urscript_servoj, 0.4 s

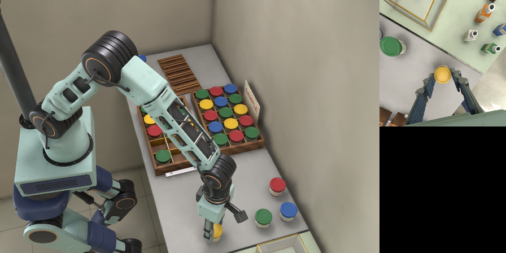R joints 37 34 -1 103 1 43 0, 420 -299 59, 1 1 -100, -63 -78 -1, 48. Torso joints 316. Base. Camera 255 -836 1130, 12 65 -75, 98 -18 0
servoj([0.6521, 0.5871, -0.0093, 1.8044, 0.0228, 0.7519, -0.0011])
rq_move(167)
set_torso([0.316])
set_base([0.000, 0.000, 0.0000])

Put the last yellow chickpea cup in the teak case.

servoj([0.6457, 0.5147, -0.0127, 1.7900, 0.0225, 0.8395, 0.0037])
rq_move(174)
